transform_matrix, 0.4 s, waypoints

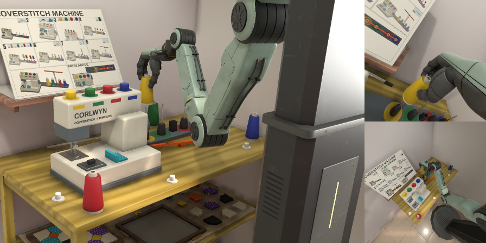R 718 -113 260, 33 -1 -94, 94 -4 33, 39, tips 20 23 149, 31 81 150, 8 81 149, -14 51 68. Base. Camera -598 759 615, 74 -60 -31, -61 -79 6
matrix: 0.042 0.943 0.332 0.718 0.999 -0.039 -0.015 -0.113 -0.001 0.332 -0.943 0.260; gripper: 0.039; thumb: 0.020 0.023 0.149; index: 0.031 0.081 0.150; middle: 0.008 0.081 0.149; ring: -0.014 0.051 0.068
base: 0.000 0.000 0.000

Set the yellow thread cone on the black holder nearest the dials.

matrix: 0.042 0.949 0.312 0.722 0.999 -0.038 -0.017 -0.114 -0.004 0.312 -0.950 0.175; gripper: 0.025; thumb: 0.021 0.042 0.145; index: 0.030 0.073 0.148; middle: 0.008 0.072 0.147; ring: -0.014 0.051 0.067
